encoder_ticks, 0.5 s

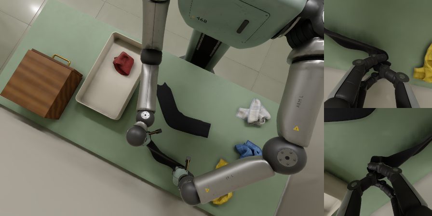R joints 22 -4 -22 84 19 -106 -42, 565 -83 869, 1 1 -100, 69 72 1, 0, tips 0 -1 142, 23 -12 140, 0 14 150, -23 -10 140. L joints 83 17 -111 58 -66 6 54, 640 165 873, 1 -2 -100, -19 98 -2, 0, tips 0 1 141, 23 9 140, 0 -12 150, -23 13 140. Torso joints 825. Base. Camera 508 -5 1783, -12 -6 -99, -46 89 0
2302,2003,1792,3009,2266,837,1566,0,0,-1,142,23,-12,140,0,14,150,-23,-10,140,2997,2242,788,2708,1299,2120,2666,0,0,1,141,23,9,140,0,-12,150,-23,13,140,825,0,0,2048

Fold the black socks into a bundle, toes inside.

2236,2052,1730,3141,2314,780,1579,0,0,18,129,23,-13,139,0,-13,138,-23,-11,139,3002,2333,822,2912,1278,2043,2759,0,0,-17,130,23,10,140,0,13,139,-23,13,140,825,0,0,2048
